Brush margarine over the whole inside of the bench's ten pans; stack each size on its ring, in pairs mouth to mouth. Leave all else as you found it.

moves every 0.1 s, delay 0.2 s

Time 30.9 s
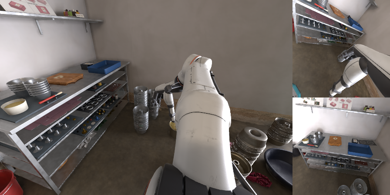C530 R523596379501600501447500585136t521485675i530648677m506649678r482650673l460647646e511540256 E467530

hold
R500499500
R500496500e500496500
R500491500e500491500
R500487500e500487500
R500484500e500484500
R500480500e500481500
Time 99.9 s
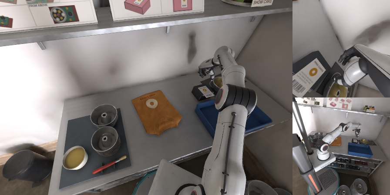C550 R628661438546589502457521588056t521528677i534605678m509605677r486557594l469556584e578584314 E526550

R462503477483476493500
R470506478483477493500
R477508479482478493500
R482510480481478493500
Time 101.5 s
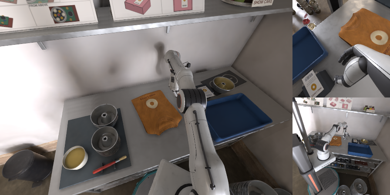C550 R580671409574566509453562437056t521528677i534605678m509605677r486557594l469556584e547598325 E526550

R483499491494494498500
R500500497
hold
hold
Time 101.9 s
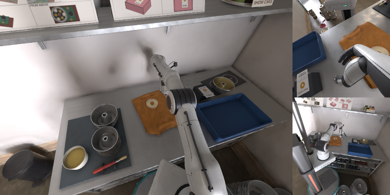C550 R564670404575564515473551418056t521528677i534605678m509605677r486557594l469556584e537596324 E526550

hold
R501499498
R502499498
R502499498
hold
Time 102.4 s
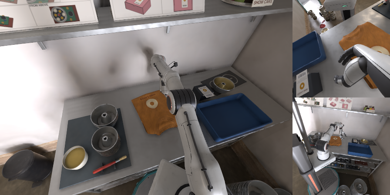C550 R564670404575565514472550418056t521528677i534605678m509605677r486557594l469556584e537597324 E526550

hold
R474496487494492499500t500505500i500496500m500497501
R447494475488484498500t500510500i500490500m500491501
R435491468487482497500t500512500i500488500m500488500
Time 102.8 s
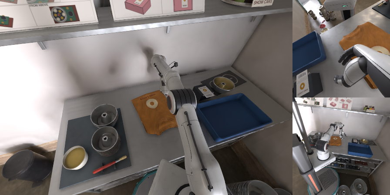C550 R564670404575565514472550418056t521528677i534605678m509605677r486557594l469556584e537597324 E526550

R439491464487483497500t500503499i499498499m500498499l501500500
R444492460488485498500t501512497i499494498m500494497r500500497l501500498
R447492457489487498500t500503500i500496500m500496500r499500500l501500501
R450491452490488498500t500501501i500498501m500497501r500500501
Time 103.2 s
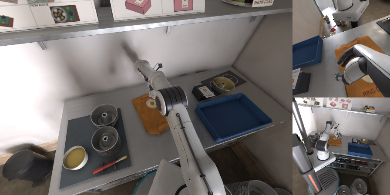C550 R540668393573565521496535406035t522538677i534595678m509595678r486557594l469556584e523588318 E526550

R454491448490488498500t499498501i500499501m500499501
R458491443490489499500t500509498i499496499m500496499r500500498l500500498
R462491441491490499500t500501500i500499500m500499500r500500499l500499500
R468492438492491498500t500505499i500498499m500498499r500500499l500500499
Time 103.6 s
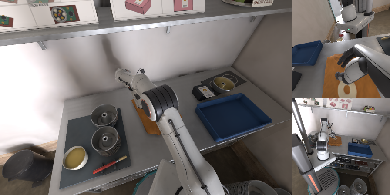C550 R520665377571566526514523404030t522541676i533592678m509592678r486557594l470556585e510577307 E526550

R472493436492492498500t500495501i501501501m500502501r500500501l500500501
R478493434492493498500
R482493432493493498500
R487494431493494497500
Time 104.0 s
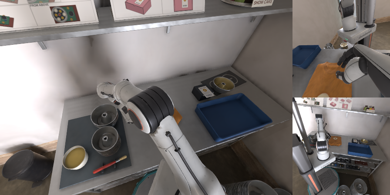C550 R503661349567568531533510406023t522546676i533590677m509590677r486557593l470556584e503565293 E526550

R490494430493495497500
R493495430493495497500
R494497430494496498500
R490500431494498498500
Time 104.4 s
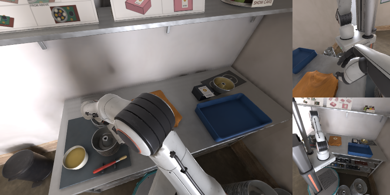C550 R496659320566568532544500410028t522542676i534591678m509591678r486557594l470556585e500556277 E526550

R483503434493499498500
R469509445493501498500
R456515457494504499500
R447521472494505501500
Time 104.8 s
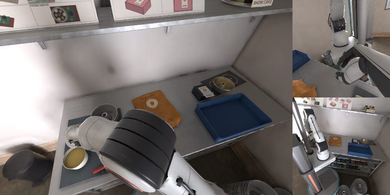C550 R490659291565569532550492414028t522542676i534591678m509591678r486557594l470556585e497552265 E526550

R443525484494505503500
R448525493495504504500
R455525497496503504500
R468520499497502503500
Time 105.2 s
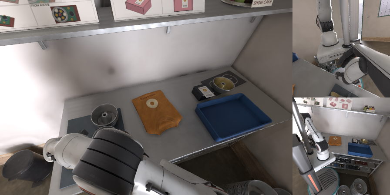C550 R468667278566571523546485412028t522542676i534591678m509591678r486557594l470556585e483565263 E526550

R478515500497501503500
R489508500
R497502500500500502500
hold
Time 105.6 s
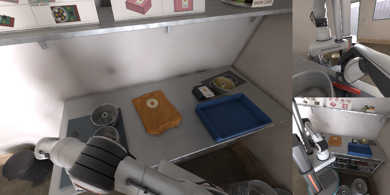C550 R453676276565575516543482412028t522542676i534591678m509591678r486557594l470556585e475579265 E526550

hold
hold
hold
R501500501
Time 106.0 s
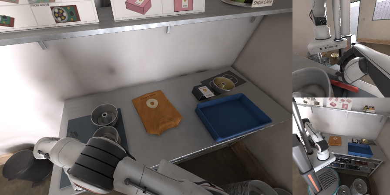C550 R451676276564575516543483412028t522542676i534591678m509591678r486557594l470556585e474579265 E526550

R502500502
R502500502
hold
hold
R498504507500499500500
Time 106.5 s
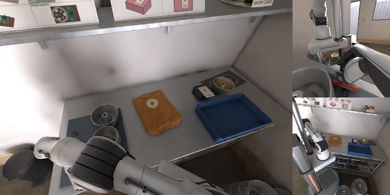C550 R452677277563576516543483412028t522542676i534591678m509591678r486557594l470556585e474580266 E526550

R494509514500497500500
R492513516500496500500
R493514514500497500500
R496514511500498500500
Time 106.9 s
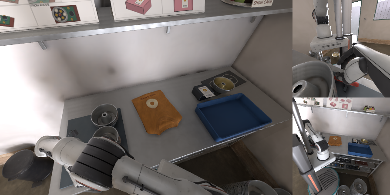C550 R449679281563575518546482413028t522542676i534591678m509591678r486557594l470556585e473583267 E526550

R498514507
R499513503
R500512502501499501500
R500507502
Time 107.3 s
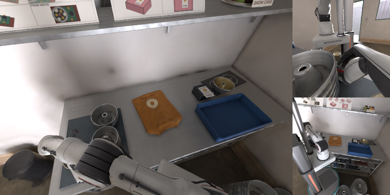C550 R447686285563575519547482414028t522542676i534591678m509591678r486557594l470556585e470591269 E526550

hold
hold
Rt498498501
hold
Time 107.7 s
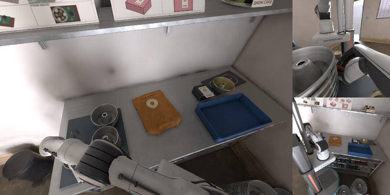C550 R447688286563575520548483414026t523543676i534591678m509592678r486557594l470556585e469594269 E526550

Rt498501501i500495500m500496500
Rt498503501i500494500m500494500
Rt499504500i500493499
Rt499506499i500493499m500493499
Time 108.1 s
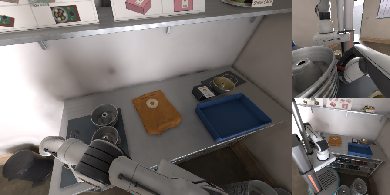C550 R447688286562575520548483414024t523544677i534588679m509591679r486557594l470556585e469594269 E526550

Rt499506499i500494500m500492499
Rt499501500
R502501501500500500500t499499500i499501500m499492499
Rm499491498
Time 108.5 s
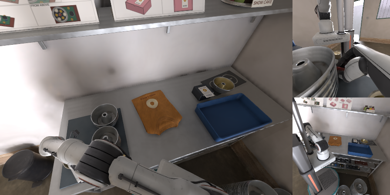C550 R447688286562576520548483414015t522548677i534581679m510588679r486557594l470556585e469594269 E526550

Rm499491498
Rm499490498
hold
Rm499490498
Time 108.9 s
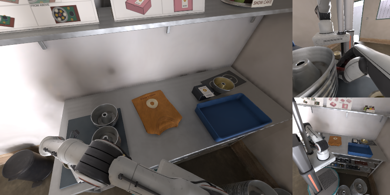C550 R447688285563576519548482414016t521547677i533582678m510586680r486557594l470556585e469594269 E526550

Rm499489498
Rm499489497
Rt500502500i500499500m499492497
Rt501513497i499494498m498488494r500500498l501500498
Rt502523493i498489496m498483492r500500496l501500496
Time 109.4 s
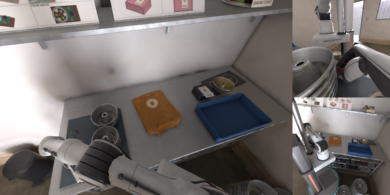C550 R446688285563576519548482414015t521547677i533582678m510585681r486557594l470556585e469594269 E526550

Rt503526490i498486495m498479490r500500496
R501498502t504523491r500500496l501501496
R501485502501500501500i497485494r500500496l501501496
R498472498500501504500i497487495m498484493r500500496
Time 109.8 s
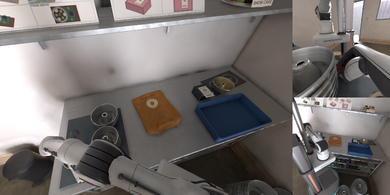C550 R447688285563575519548482414008t521553676i534581678m510582680r486557590l470556581e469594269 E526550

R489467489497505510500t503523492m498486494r500501496l500501497
R479470482493507516500t503526491r499501496l500501497
R468474480491508522500r499501496l500501497
R461476484492508526500r499501497l500501497
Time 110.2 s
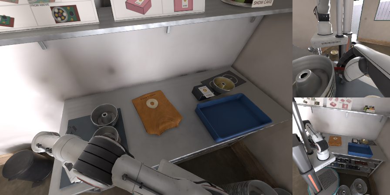C550 R443677282555582514546484413007t521551676i533580677m509579679r486558585l470557576e473585268 E526550

R456470493495506529500r500502498
R457463503497505529500
R459456512499504529500i498487495r500502498l500501499
R462456518501504528500
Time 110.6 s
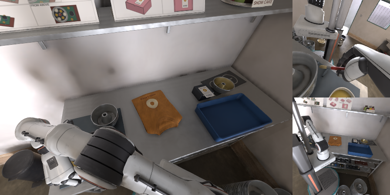C550 R423666277520598503542494410007t521551676i533580678m509579679r486559581l469559573e480571267 E526550

R463466519501503526500
R467482518501502523500
R473494515501501517500
R481499510501501511500
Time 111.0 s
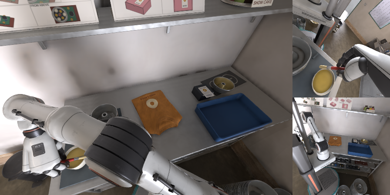C550 R404651284482598503537510408007t521551676i534580678m509579679r486560579l469560572e489560268 E526550

R491501505501501506500
hold
R501499500t502525491m499488494r499501499
Rt501517494i498490497m500492496
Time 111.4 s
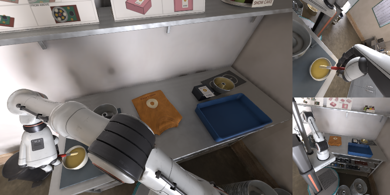C550 R396650287469595505534516407007t521551676i534580678m509579679r486560579l469560572e491560269 E526550

hold
hold
hold
R504513503500499501500
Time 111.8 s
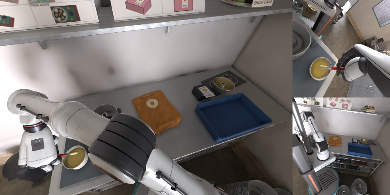C550 R396650287469595505534516407007t521551676i534580678m510580679r485561579l469560572e491559269 E526550

R506526506501499501500
R504527504t501520493i497490496m499491496
R499517498t502522492i497489495m499490495
R493508490t502525491i497487495m499489495
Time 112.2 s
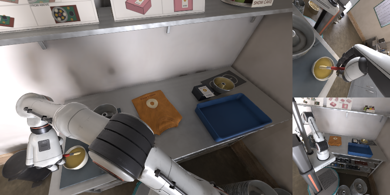C550 R397656289468595505535517408007t521551676i534580678m510580679r485561579l469560572e490560270 E526550

R488503485t503523492i498488496
R485500483t503517495i498491497m499490496
R485499484t503519494m499489495
R486499485t503518494m499490495
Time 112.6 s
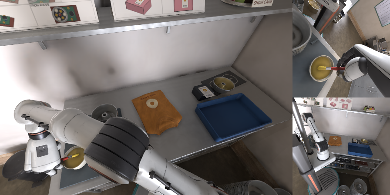C550 R393661285468595506535517408007t520551676i534579678m510581680r485561579l469560572e488562269 E526550

R489497488t504519493i498490496m499489494
R495489494t504518494i498491496m499490495
R502480501t504521493i498490496m499489495
R506474508499501502500t503519494m499491496
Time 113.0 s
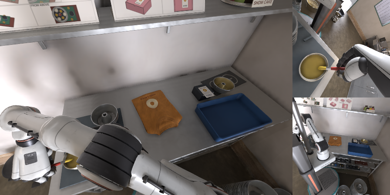C550 R387660279468595506535517408007t520551676i533579677m509580679r485561579l469560572e484565266 E526550

R509475514498502502500t503518494i498490497
R515478526496504504500
R520482536494505505500t503519494i498489496
R525484543493506507500t503522492i498488495m499489495
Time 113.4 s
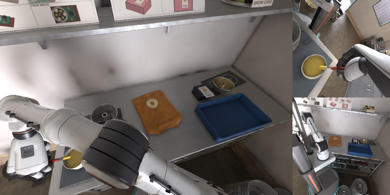C550 R389650283466594505532516407007t520551676i533580678m509580679r485561579l469560572e488562267 E526550

R527486545492508508500t503525491i497487495m499488495
R529489544492508508500t504526490m499488494
R530490544493508508500
R529489542493509509500i498486494
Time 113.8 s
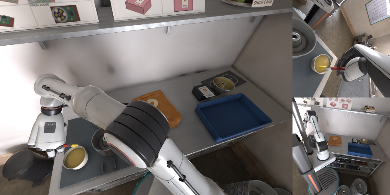C550 R399643301456590499521509403007t520551676i533579678m509579679r485561579l469560572e497556274 E526550

R530488541494510509500
R532487540495510509500
R532488538495510510500
R532490538496510510500
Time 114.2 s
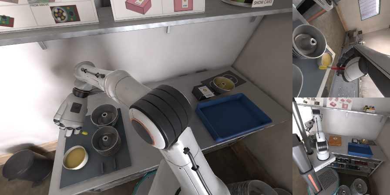C550 R410639317445583497508501400007t520551676i534579677m508579679r485561579l469560572e508553281 E526550

R532493537496510510500
R530496533497510509500
R526499527498508507500
R519500519499506505500
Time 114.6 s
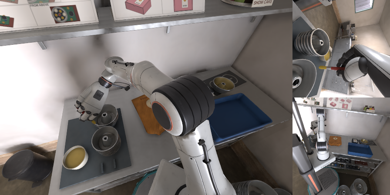C550 R425634336431572501491493401007t521552676i534579677m508579679r485561579l469560572e519550286 E526550

R513501513499504504500
R507500506500503502500
R503500501t503519494i497489496m500492497
hold
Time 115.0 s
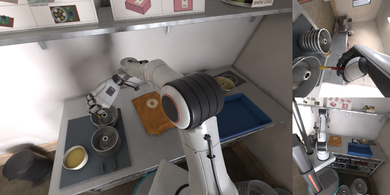C550 R432634344425566505484490402007t521552676i534579677m508579679r485561579l469560572e524550289 E526550

Rt503518494m500493497
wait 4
R501499498
hold
R500499498
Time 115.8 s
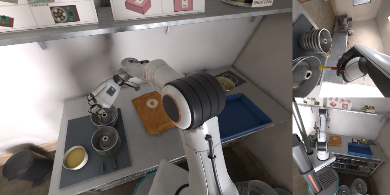C550 R432634344426567506483491402007t521551676i533580677m509580680r485561579l469560572e524550289 E526550

hold
hold
R503510499499500500500
R505522496
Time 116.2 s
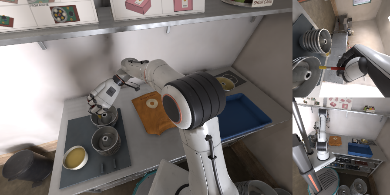C550 R432634344426567506483491402007t521551676i533580677m509580680r485561579l469560572e524550288 E526550

R508525488t502519493m500492496
R513518481
R522509485t503522493i498487495m500491496
R531502497t503525491i497485494m499490495
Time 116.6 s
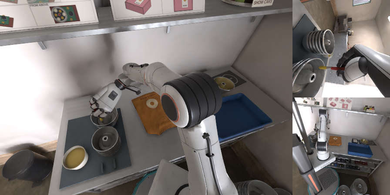C550 R434641342426567505483489402007t520551676i533580677m509580680r485561579l469560572e524551289 E526550

R535499515t503526491m499489495
R535500529
R526500540
R514500545
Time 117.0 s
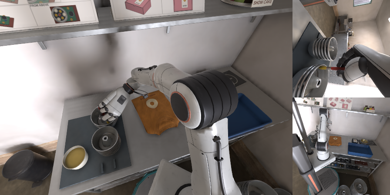C550 R445644341425566506483490402007t520551676i533580677m509580680r485561579l469560572e529548289 E526550

R499500547
R486500546
R473500539
R463499530
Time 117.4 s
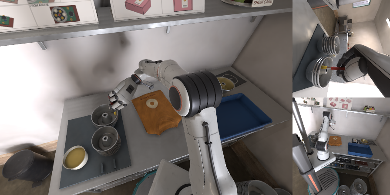C550 R452644357425566505484489402007t520551676i533580677m510579679r485561579l469560572e530558301 E526550

R455499518
R452498506
R452497491501502501500
R455497478
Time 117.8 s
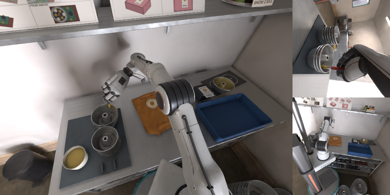C550 R438645373426567504484489402007t521551676i533580677m510579679r485561579l469560572e522574311 E526550

R463498466
R473498458
R488497453
R501497450
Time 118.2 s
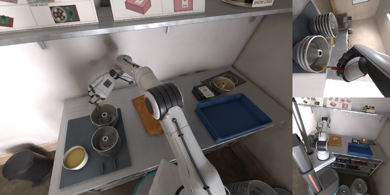C550 R419645366426567505483489402007t521551676i533580677m510579680r485561579l469560572e514574307 E526550

R515498452
R527498458
R538499467
R544499479
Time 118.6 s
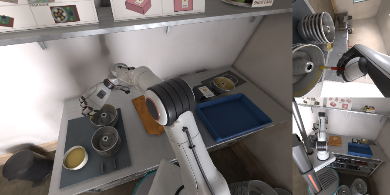C550 R418644346426567507482490402007t520551676i533580677m510579680r485561579l469560572e517558295 E526550

R548499493
R547499506
R543500520
R536500531
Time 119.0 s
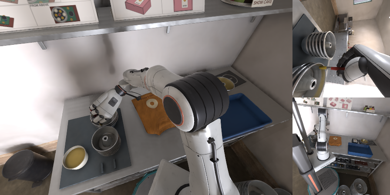C550 R433644337425566507482490402007t520551676i533579677m510579680r485561579l469560572e526548287 E526550

R525502541
R513504546
R499506547
R486505544
